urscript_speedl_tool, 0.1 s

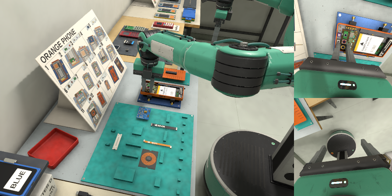R 353 447 1028, 0 100 0, 34 0 94, 110. L 33 560 729, -1 100 1, 98 1 -18, 19. Base. Camera 1406, 4 64 77, 100 -6 0

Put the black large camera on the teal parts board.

speedl(in_tool([0.000, 0.000, 0.000, 0.00, 0.00, 0.00]), a=5) # right
rq_move(0) # right
speedl(in_tool([0.000, 0.000, 0.000, 0.00, 0.00, 0.00]), a=5) # left
rq_move(255) # left
set_base([0.000, 0.000, 0.00])
